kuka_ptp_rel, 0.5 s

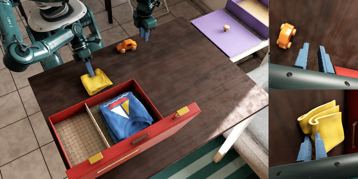R joints 71 11 -120 122 -157 96 35, 334 -25 19, 62 -2 -78, 78 -1 62, 10. L joints 91 63 -100 124 85 -82 -30, 366 247 139, 0 0 -100, 100 -2 0, 22. Torso joints 393. Base. Camera 1069 -270 924, -49 33 -81, 55 83 0

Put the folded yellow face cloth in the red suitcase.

R: PTP_REL {A1 0.70, A2 0.43, A3 0.79, A4 0.89, A5 0.86, A6 0.10, A7 -0.32}
R: GRIP(4.6)
L: PTP_REL {A1 0.01, A2 0.04, A3 0.00, A4 0.06, A5 -0.02, A6 0.00, A7 0.03}
